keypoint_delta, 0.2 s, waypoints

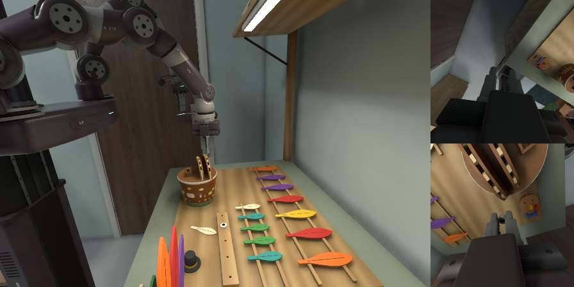R -44 263 738, -1 100 -1, -99 -1 16, 16. L -176 122 1028, 1 100 0, 43 0 -90, 24. Base. Camera 413, -2 30 96, 100 6 0

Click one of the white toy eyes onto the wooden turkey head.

R463530520483500504514500498 L500500500 B500500500
